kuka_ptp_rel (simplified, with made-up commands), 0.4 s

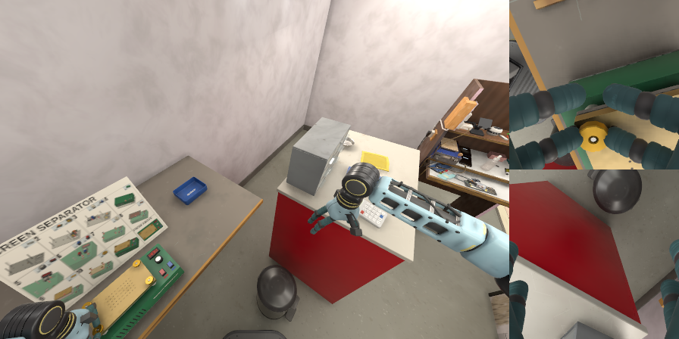R joints 47 61 -56 116 70 -94 -42, 418 -258 255, 0 0 -100, 0 100 0, 112, tips 19 -66 131, 19 66 131, -19 66 131, -19 -66 131. L joints -58 32 31 119 41 -76 -150, 163 467 93, -5 7 -100, 81 58 0, 10, tips 19 13 109, 19 -13 109, -19 -16 110, -19 15 110. Torso joints 920. Base. Head 0 43. Camera 134 -1 776, 73 0 -68, 0 -100 0

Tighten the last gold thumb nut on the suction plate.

R: PTP_REL {A1 -0.04, A2 0.09, A3 0.02, A4 0.06, A5 0.03, A6 0.06, A7 -0.02}
L: PTP_REL {A1 -0.06, A2 -0.05, A3 0.01, A4 0.09, A5 -0.03, A6 0.01, A7 0.02}
L: GRIP(28.2)
L: SET_thumb({thumb_x 0.0, thumb_y 7.9, thumb_z 0.0})
L: SET_index({index_x 0.0, index_y -8.0, index_z 0.0})
L: SET_middle({middle_x 0.0, middle_y -10.1, middle_z -0.1})
L: SET_ring({ring_x 0.0, ring_y 10.4, ring_z 0.1})
